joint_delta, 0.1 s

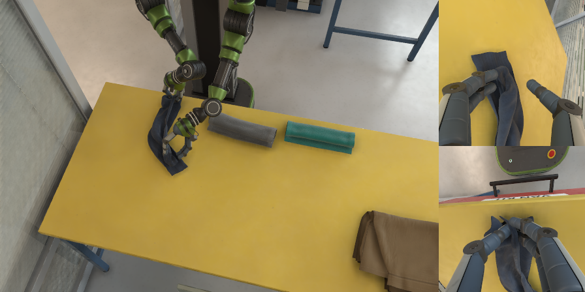R joints -46 5 72 -36 -113 -46, 361 -45 830, 3 -18 -98, 1 98 -18, 0, tips 0 -6 146, 12 4 147, -12 5 148. L joints -9 10 53 117 -39 31, 636 40 859, 67 -30 -68, 32 -71 63, 46, tips 0 32 146, 12 -30 147, -12 -32 147. Torso joints 779. Base. Camera 1323 444 2328, -45 -14 -88, -24 97 -3

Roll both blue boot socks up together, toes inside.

R500500499500500500501t500519490i500486493m500483492 L514464583433507578501t500500500i500500500m500501500 B500500500
